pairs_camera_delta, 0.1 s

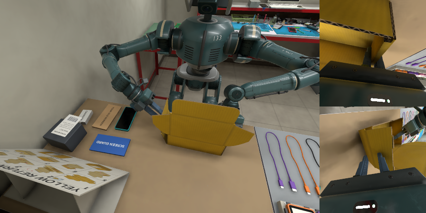R -6 33 662, 70 62 36, 66 -39 -64, 28. L 270 146 641, -10 96 27, 97 16 -20, 9. Base. Camera 606, -2 -71 -71

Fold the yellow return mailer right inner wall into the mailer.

R: position x=+34 y=+11 z=-1 rotation rx=+0.0 ry=-0.1 rz=-0.1 grip=+32 | L: position x=-2 y=+1 z=+3 rotation rx=+0.4 ry=+0.2 rz=+0.3 grip=-2 | base forward=+0 left=+0 turn_left=+0.0
